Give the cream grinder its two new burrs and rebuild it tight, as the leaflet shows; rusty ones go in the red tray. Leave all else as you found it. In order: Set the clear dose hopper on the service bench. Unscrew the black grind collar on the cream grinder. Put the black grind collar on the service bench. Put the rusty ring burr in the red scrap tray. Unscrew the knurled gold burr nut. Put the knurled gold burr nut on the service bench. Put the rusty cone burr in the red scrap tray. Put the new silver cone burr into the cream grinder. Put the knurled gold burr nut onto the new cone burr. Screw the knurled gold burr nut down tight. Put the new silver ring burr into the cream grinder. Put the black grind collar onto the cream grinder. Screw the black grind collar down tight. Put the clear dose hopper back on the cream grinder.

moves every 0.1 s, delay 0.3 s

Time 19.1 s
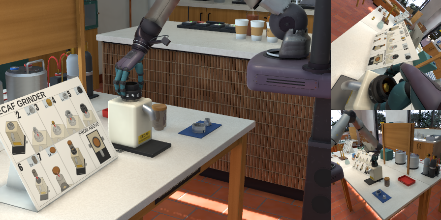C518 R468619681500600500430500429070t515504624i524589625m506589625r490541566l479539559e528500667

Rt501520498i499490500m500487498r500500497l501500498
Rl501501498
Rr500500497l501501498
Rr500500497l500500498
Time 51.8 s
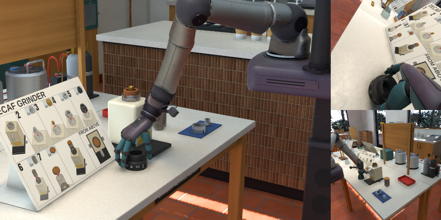C518 R474664633500600500415500447088t514495624i524598626m506598625r490540562l478540556e517541605

R499440518500507500500e514450507
R497434527500510500500t500504500i500497500m500495500e517445511
R497431534500513499500t500504500i500497500m500495500e520444514
R496430540500514499500t500504500i500497500e521446518
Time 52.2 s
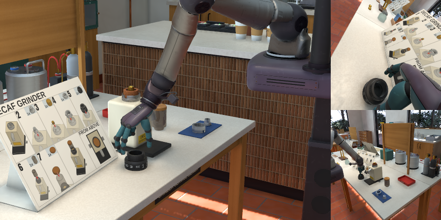C518 R474652635500600500414500449082t515498625i524595626m506595625r490540565l479539559e519533605

R496431545500515500500i500497500e522450520
R495437552500515500500t500502500i499500500m500498500e518459523
R495447558500515500500t500509500i500497500m500495500r500500498l500501498e511470525
R494462564500514500500t500503500i500499500m500498500r500500499l500501499e500484527
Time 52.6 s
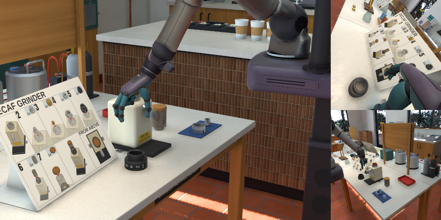C518 R473628647500600500408500462073t515503625i524592626m506590625r490540566l479539560e526514609

R493478566500514500500t500498500i500499500m500502500r500500501e489498528
R494491557500511500500r500500501l500500501
R496501541500508500500
R499504523
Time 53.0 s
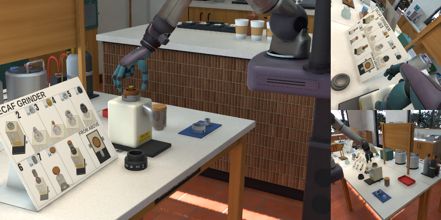C518 R470611666500600500402500478065t515508625i524590626m506587625r490540565l478539559e530502618

hold
hold
hold
R501504502t500503500i500497500m500497500
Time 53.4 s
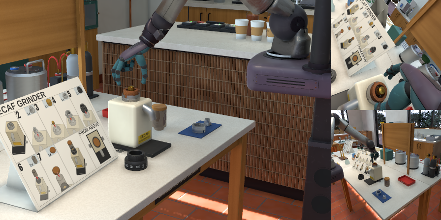C518 R469611680500600500401500487070t515504625i523590626m506590625r490540566l478539560e525504625

R501508502i500499500m500498500
R501514502i500497500m500497500
R501517501t500504500i500499500m500498500
R501516501t500501500i500499500m500499500
R501512501t500504500i500499500m500498500r500500499l501500499
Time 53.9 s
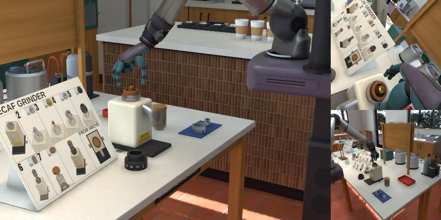C518 R469613680500600500401500487067t515506625i523588626m506588625r490540566l478539560e524505626

R502507501i500497500m500495500r500499500l501500500
R502503501500499500500t500510500i500490500m500489500r500499500
Ri500489500m500495500r500500501
Rt500503500i500496500m500495500r500501500
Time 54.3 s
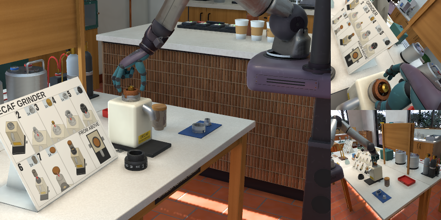C518 R468618681500600500401500487063t515509625i523587626m506586625r490540566l478539559e522509627

Rm500498500
Rt500505499i500497499m500496499r500500499l500500499
Rt500512498i500494499m500494498r500500497l500500497
Rt500514498i500493499m500492498
Rr500500497l501500497
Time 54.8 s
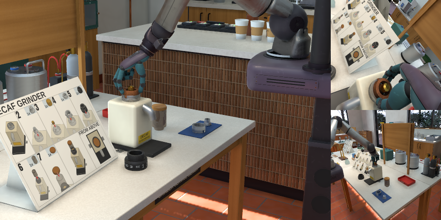C518 R469619681500600500401500486048t515516625i523578626m506578626r490540566l479539559e521509627

R501499500t501514498i499492499m500491498r500500497
Rr500500497l501501498
Rr500500497l500500498
R501496500
R502492500r500501497l500500498
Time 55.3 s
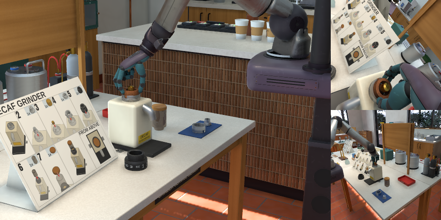C518 R469619681500600500401500486046t515517624i524577625m506577625r490540562l479539556e521509627

R502483501e507492496
R501473501
R501465504r499501498l500501499
R500462510500500501500
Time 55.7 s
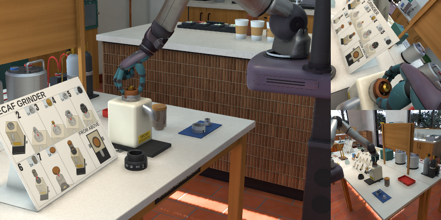C518 R469618681500600500401500486045t515516624i524577625m506577625r490540559l479540553e521509627

R498467525500501503500
R495476544499501505500t501515497r500502499l500501499
R493492560499501507500e481513541
R491509570499501508500
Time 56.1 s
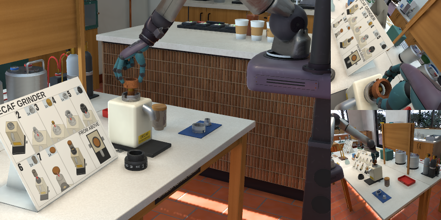C518 R468608682500600500401500486045t515516624i524577625m506577625r490541557l478541552e526503627

R491524572499501508500
R492534571499501509500
R493540569499501509500
R493544568499501509500e484552566
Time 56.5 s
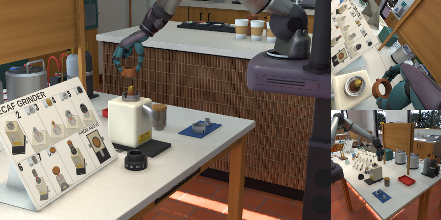C518 R466604699493600499401493488045t515517624i524577625m506577625r490543556l478542551e522505638

R493546567499501509500e490556565
R493547565499501509500
R493548565499502510500
R492548564499502510500
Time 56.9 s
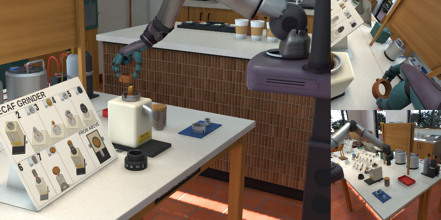C518 R462617723484599498402484489045t515517624i524577625m506577625r490543556l478542551e514520661

R492548563500502509500
R492546559500502509500
R494540548500501508500
R496531534500501506500
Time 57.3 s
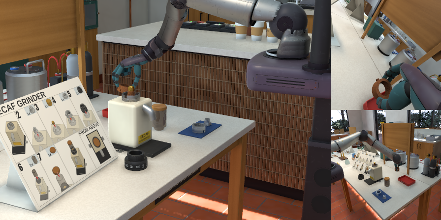C518 R459634746474596497404474490045t515516624i524577625m506577625r490543556l478542551e514541684

R498519519
hold
hold
hold
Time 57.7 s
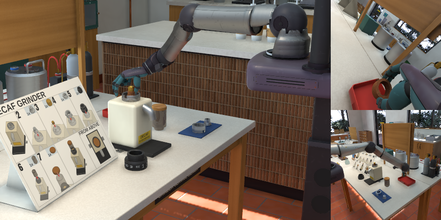C518 R456648764466594496406466492045t515516624i524577625m506577625r490543556l478542551e524562701

R500499499
hold
R500499499500500501500
R501502499500500502500
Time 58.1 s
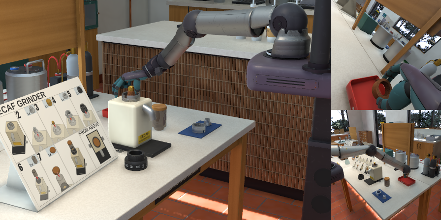C518 R456651766465594497407465492045t515516624i524577625m506577625r490543556l478542551e526566704

R502507500500500504500
R503515500500500507500
R503520500499500508500
R502521499499500507500
